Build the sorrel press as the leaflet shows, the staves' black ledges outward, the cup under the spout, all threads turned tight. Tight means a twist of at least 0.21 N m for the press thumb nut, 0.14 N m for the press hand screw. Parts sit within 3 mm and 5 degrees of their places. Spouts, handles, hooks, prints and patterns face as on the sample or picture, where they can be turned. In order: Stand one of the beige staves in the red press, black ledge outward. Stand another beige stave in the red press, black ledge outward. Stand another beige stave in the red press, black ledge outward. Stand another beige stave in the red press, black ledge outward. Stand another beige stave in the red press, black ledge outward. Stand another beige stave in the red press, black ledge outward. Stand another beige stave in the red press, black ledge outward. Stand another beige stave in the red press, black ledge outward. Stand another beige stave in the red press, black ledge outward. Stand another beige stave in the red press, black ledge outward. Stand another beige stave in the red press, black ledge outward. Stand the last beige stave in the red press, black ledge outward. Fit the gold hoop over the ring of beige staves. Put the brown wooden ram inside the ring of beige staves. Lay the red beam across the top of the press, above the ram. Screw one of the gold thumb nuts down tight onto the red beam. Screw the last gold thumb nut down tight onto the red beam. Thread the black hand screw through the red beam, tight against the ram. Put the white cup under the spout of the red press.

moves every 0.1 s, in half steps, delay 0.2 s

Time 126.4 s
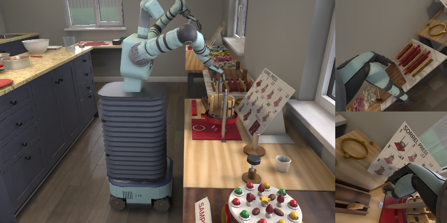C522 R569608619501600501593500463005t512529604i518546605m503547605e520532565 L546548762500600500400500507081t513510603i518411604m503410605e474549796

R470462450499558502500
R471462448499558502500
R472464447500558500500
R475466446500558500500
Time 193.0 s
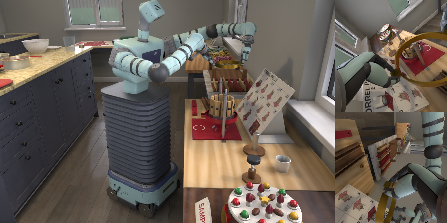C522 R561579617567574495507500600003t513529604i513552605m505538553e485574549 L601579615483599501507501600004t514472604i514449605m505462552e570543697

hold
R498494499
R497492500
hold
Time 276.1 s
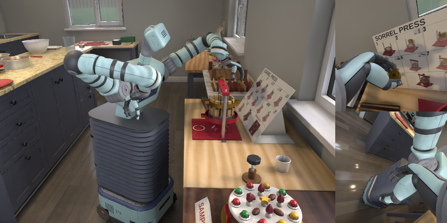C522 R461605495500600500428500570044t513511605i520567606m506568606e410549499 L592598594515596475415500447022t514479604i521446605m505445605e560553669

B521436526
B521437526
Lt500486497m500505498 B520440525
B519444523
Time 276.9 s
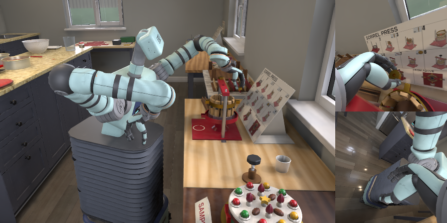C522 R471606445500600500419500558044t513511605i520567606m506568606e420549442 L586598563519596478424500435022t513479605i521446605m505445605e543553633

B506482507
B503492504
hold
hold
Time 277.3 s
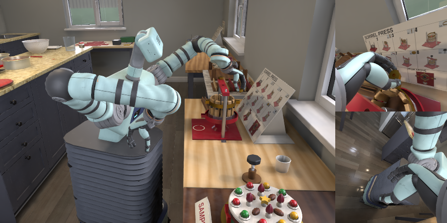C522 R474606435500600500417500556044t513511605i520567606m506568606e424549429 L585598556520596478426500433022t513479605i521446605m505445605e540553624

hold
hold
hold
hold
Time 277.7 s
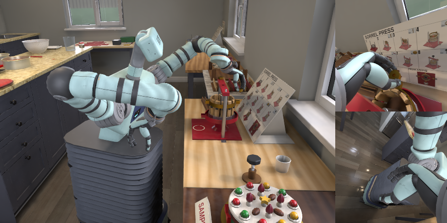C522 R475605436500600500417500556044t513511605i520567606m506568606e424549428 L585598558520596478426500432022t513479605i521446605m505445605e540553623

hold
hold
L494484500
L490468494500498500500
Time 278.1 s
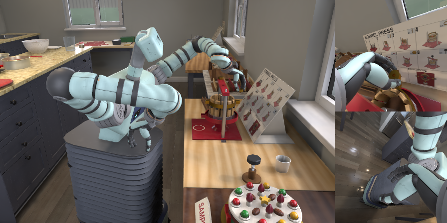C522 R475606436500600500417500556044t513511605i520567606m506568606e424549428 L585598557520596478426500432022t513479605i521446605m505445605e540553623

L475454480500492500500
L460446467500484500500
L446446453500480500500
L435450443500480500500
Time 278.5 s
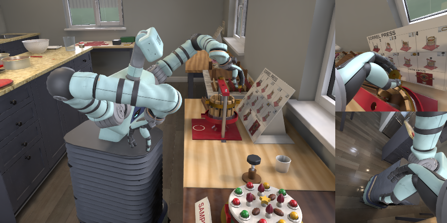C522 R475605436500600500417500556044t513511605i520567606m506568606e424549428 L582591554520596479429500429022t512479605i521446605m505445605e539550621

L436462446501480498500
L443478453500482500500
L457496465500490500500
L470508476500494500500
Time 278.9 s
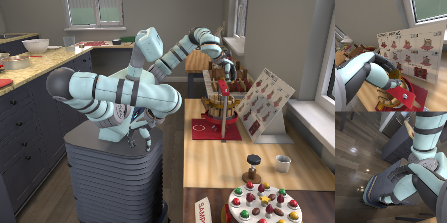C522 R475606436500600500417500556044t513511605i520567606m506568606e425549428 L569582542524596483441501419022t512479605i521446605m505445605e535540606

L484516491
L494518500
Lt503486496
hold
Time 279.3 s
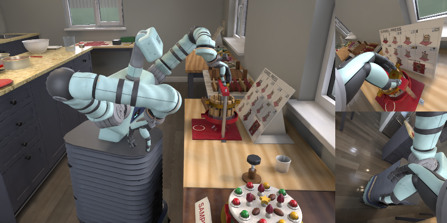C522 R475606436500600500417500556044t513511605i520567606m506568606e425549428 L564585538525596484444501417022t512479605i521446605m505445605e535538599

L497498503
hold
L499498502
L499502502
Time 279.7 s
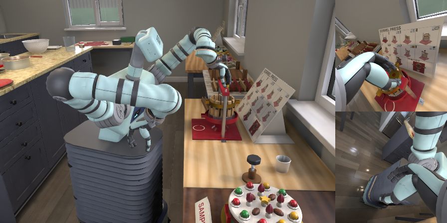C522 R475606436500600500417500556044t513511605i520567606m506568606e424549428 L563586538525596484444500417022t514479604i521446605m505445605e536539599

L499506502
L499506502
L499506502t500486496
L499508504
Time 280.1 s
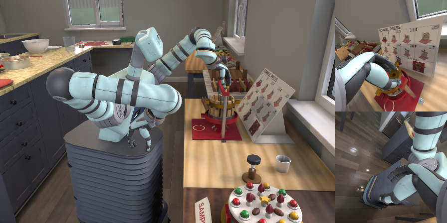C522 R475606436500600500417500556044t513511605i520567606m506568606e424549428 L564587537524596484444500417022t514479604i521446605m505445605e536539598

L499508504
L499506502
L499506502
L497504503
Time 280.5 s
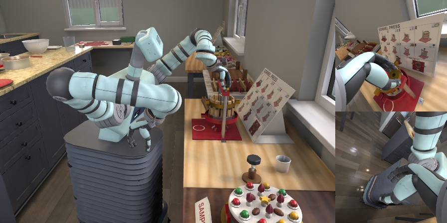C522 R475606436500600500417500556044t513511605i520567606m506568606e424549428 L564589537525596484444500417022t513479604i521446605m505444605e537540598

hold
hold
L500498503
hold
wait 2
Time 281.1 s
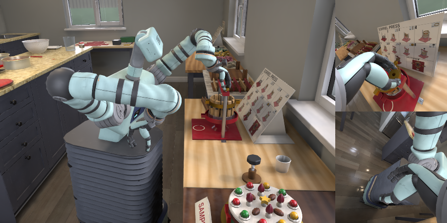C522 R475606436500600500417500556044t513511605i520567606m506568606e425549428 L564589537525596484444500417021t513479604i521445605m505444605e537541598

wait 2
L500498506t500494499i499504499m500503499
L503498508t500501500i500501500m500501500
L505500512i500499500m500499500
L505500518t500500499i500497500m500497500
L499498526502500504500t500499500i500496500m500496500
L494498532505500510500t500498499i500496500m500496500
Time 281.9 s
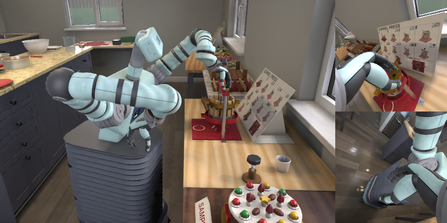C522 R474606436500600500417500556044t513511605i520567606m506568606e425549428 L564589538524596484444500417025t513483604i521446605m505445605e537541599

L500498537506500511500t498501499i500490500m500491500
L511498536508500509500i500490500m500491500
L522498527509500511500t500497500
L531498514508500512500i499497500
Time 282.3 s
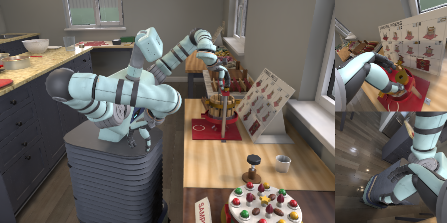C522 R474606436500600500417500556044t513511605i520567606m506568606e425549428 L563590543519597487444500417040t512492604i521440605m505439605e537540603

L533498499506500511500t504495501
L530498487508498509500
L522498474508498509500t511497501
L512498465508498509500t513503501
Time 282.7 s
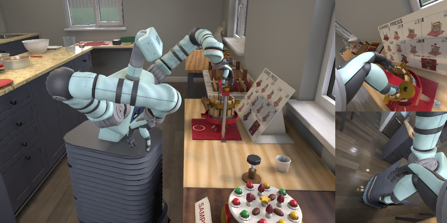C522 R474605436500600500417500556044t513511605i520567606m506568606e425549428 L568590547510599492443500418046t504490603i520432605m505432605e537540603

L493500465508500509500t511509501
L477498472508500509500t507511501
L468496488t502510501
L466496505t497502500
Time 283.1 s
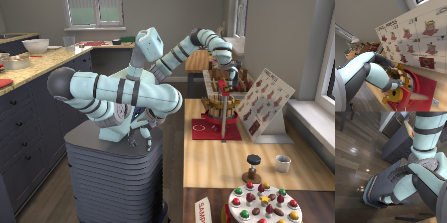C522 R475606436500600500417500556044t513511605i520567606m506568606e425549428 L571590541502600498444500417038t517483604i520432605m505432605e537540594

L472496520t494499500
L482498530
L495498533t495496500
L509498532
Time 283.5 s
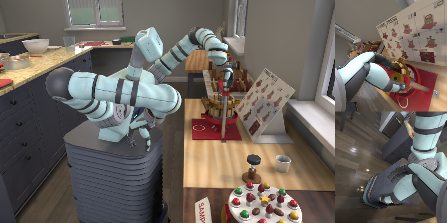C522 R474605436500600500417500556044t513511605i520567606m506568606e424549428 L565590540501600500444500417048t517492605i520432605m505432605e535538593

L522498527t498493500
L530498518t501492500
L531498501t504492500
L530500487t506493500
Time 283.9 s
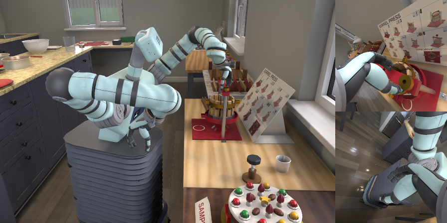C522 R474605436500600500417500556044t513511605i520567606m506568606e424549428 L565590546500600500444500417049t508493604i520432605m505432605e535538599

L520500475t508498500
L506500468t508503500
L490498470t507506501
L476498476t504509501e504506477
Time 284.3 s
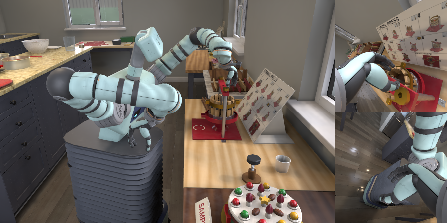C522 R475605436500600500417500556044t513511605i520567606m506568606e425549428 L571590544500600500444500417036t510480603i520432605m505432605e536539596

L467496489t500510501
L466496502t497509500
L473498519t496506500
L482498530t495503500
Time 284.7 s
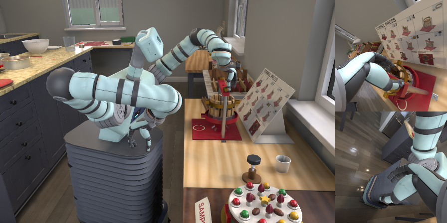C522 R475606436500600500417500556044t513511605i520567606m506568606e424549428 L568590539500600500444500417042t518487604i520432605m505432605e536539592

L495498533t496500500
L508498534t496497500
L520498526t498495500
L529498515t500492500
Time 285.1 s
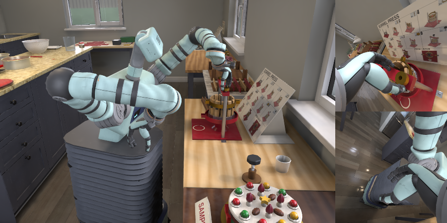C522 R474606436500600500417500556044t513511605i520567606m506568606e424549428 L564590543501600500444500417051t513495604i520432605m505432605e535538597

L531498501t503491501
L530498487t507491501
L522500474t511494501
L509500468t512500501
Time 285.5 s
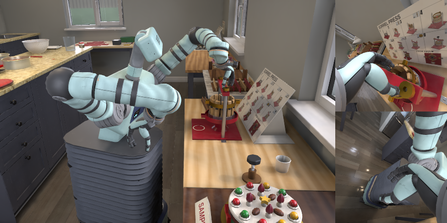C522 R474605436500600500417500556044t513511605i520567606m506568606e425549428 L568590547500600500444500417046t503491603i520432605m505432605e536539599

L491500468t510506501
L476498473t506509501
L467496487t503510501
L466496502t499508500
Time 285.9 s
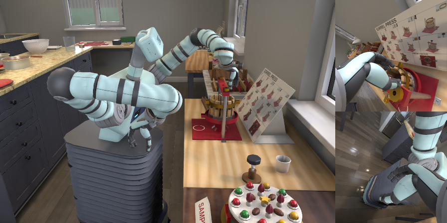C522 R475606436500600500417500556044t513511605i520567606m506568606e425549428 L571590541500600500444500417036t516481604i520432605m505432605e536539593

L473498519t498505500
L482498530t496503500
L495498533t495500500
L508498534t494496500
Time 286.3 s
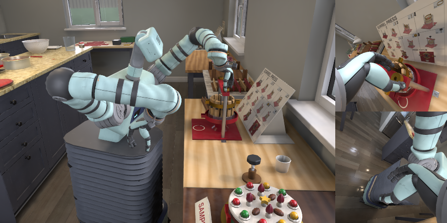C522 R474606436500600500417500556044t513511605i520567606m506568606e424549428 L565590540501600500444500417047t518492605i520432605m505432605e535538593

L522498527t495493500
L531498516t498490500
L533498502t503489500
L532500488t507490501e513514479
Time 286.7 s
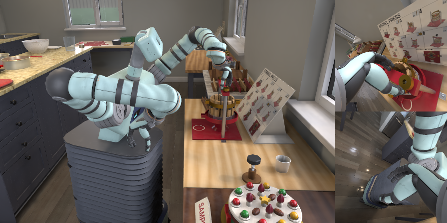C522 R474605436500600500417500556044t513511605i520567606m506568606e424549428 L565590546500600500444500417053t509497604i520432605m505432605e535538599

L521500476t511494501
L508500467t511500501
L491500468t509504501
L477498475t506508501
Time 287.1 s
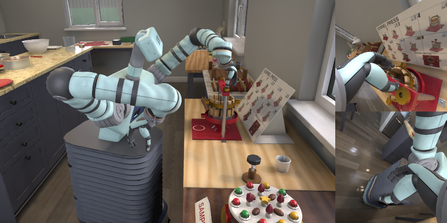C522 R475605436500600500417500556044t513511605i520567606m506568606e425550428 L571590545500600500444500417037t508481604i520432605m505432605e537540596

L468496488t502509501
L467496501t499508500
L479498506t497506500
Lt495504500
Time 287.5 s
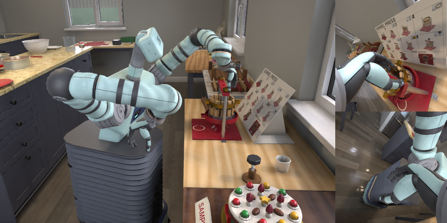C522 R475606436500600500417500556044t513511605i520567606m506568606e424549428 L568590539500600500444500417041t519486605i520432605m505432605e536539592

Lt495501500
Lt497498500
L496498505
L491496516t499498500
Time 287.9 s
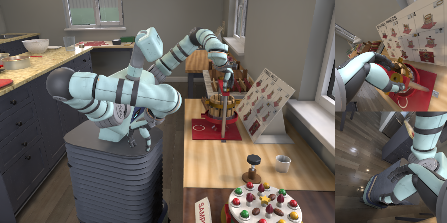C522 R475605436500600500417500556044t513511605i520567606m506568606e424549428 L565590539500600500444500417047t515492605i520432605m505432605e536539592

L488496526t498498500
L495498533t497496499
L507498535
L520498528t499492499
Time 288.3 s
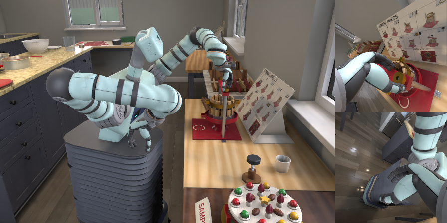C522 R475606436500600500417500556044t513511605i520567606m506568606e424549428 L564590541500600500444500417049t514493605i520432605m505432605e535538595

L531498516t501491500
L531498501t504492500
L527498487t507494501
L520500475t508499501
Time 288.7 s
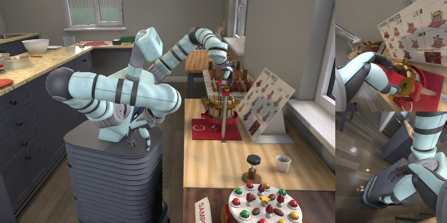C522 R474605436500600500417500556044t513511605i520567606m506568606e425549428 L567590547500600500444500417045t507490603i520432605m505432605e536539599

L508500470t508503501
L491498471t506507501
L476498476t504508501
L468498491t500507500
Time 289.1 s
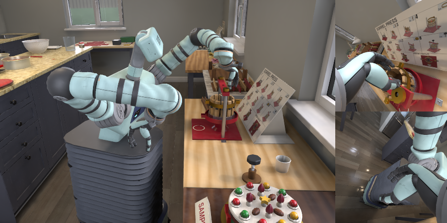C522 R475606436500600500417500556044t513511605i520567606m506568606e425549428 L572590542500600500444500417036t513480604i520432605m505432605e536540594

L468498504t498506500
L473496516t497504500
L480496525t495502500
L492498530t496500500e507506525
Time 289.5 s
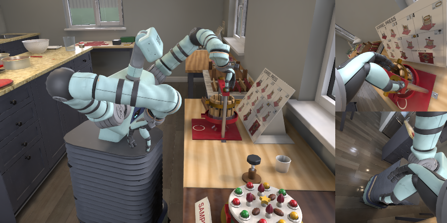C522 R475606436500600500417500556044t513511605i520567606m506568606e424549428 L566591539501600500444500417045t518489604i520432605m505432605e536539592

L504498532t496497500
L515498529t498496500
L523500523t499494500
L528498511t502493500
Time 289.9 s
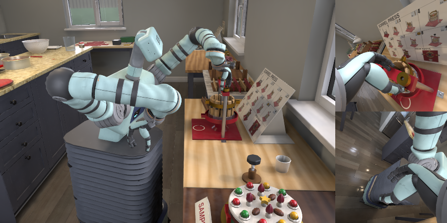C522 R474605436500600500417500556044t513511605i520567606m506568606e424549428 L564590544500600500444500417050t512495604i520432605m505432605e536539598

L531498501t504492500
L529500488t507494501
L523500477t508497501
L509498468t508501501
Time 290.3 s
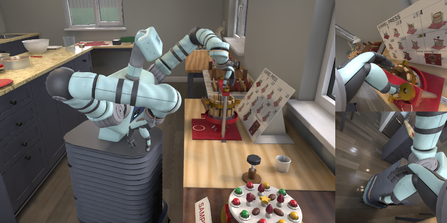C522 R474605436500600500417500556044t513511605i520567606m506568606e425549428 L569590547500600500444500417043t506488604i520432605m505432605e536539599

L496498465t506504500
L483496474t501504500
L472496486t498503500
L469496499t497502500
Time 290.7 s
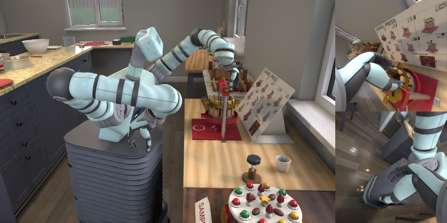C522 R475606436500600500417500556044t513511605i520567606m506568606e425549428 L572591541500600500444500417041t515486605i520432605m505432605e537540592

L470498510
L476498519
L482498524t496499500
L488498519
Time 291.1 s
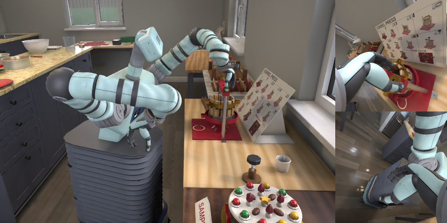C522 R475606436500600500417500556044t513511605i520567606m506568606e424549428 L566591539501600500444500417045t516490605i520432605m505432605e536539592

Lt496496500
hold
L500498503t499496499
L499498504
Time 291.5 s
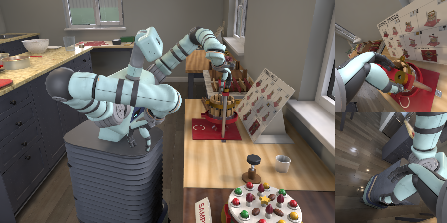C522 R474605436500600500417500556044t513511605i520567606m506568606e424549428 L563591542501600500444500417047t511491605i520432605m505432605e536538595

L501498517t501496499
L506496527t502497500
L513496527
L521498521t503496500
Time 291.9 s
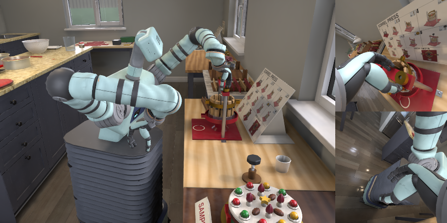C522 R475606436500600500417500556044t513511605i520567606m506568606e425549428 L564591543500600500444500417045t510490604i520432605m505432605e536538596

L528500511t504495500
L531498501t506496501
L527498487
L522500474t509500501
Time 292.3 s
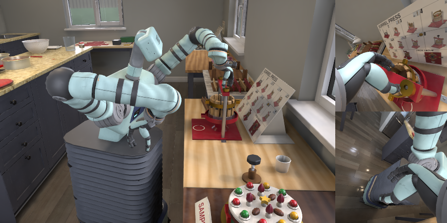C522 R474605436500600500417500556044t513511605i520567606m506568606e425549428 L568591547500600500444500417044t508488604i520432605m505432605e536539599

L509500471t505503500
L495498469t502504500
L480496477t498504500e504508474
L472496486t497503500
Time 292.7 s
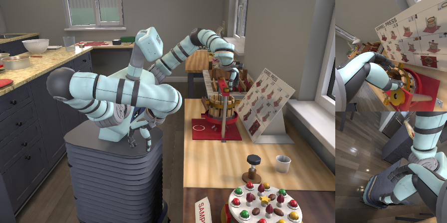C522 R475606436500600500417500556044t513511605i520567606m506568606e425549428 L573591542500600500444500417041t515485605i520432605m505432605e537540594

L472498499
L471496509t498501500
L473498519
L479498527t496499500
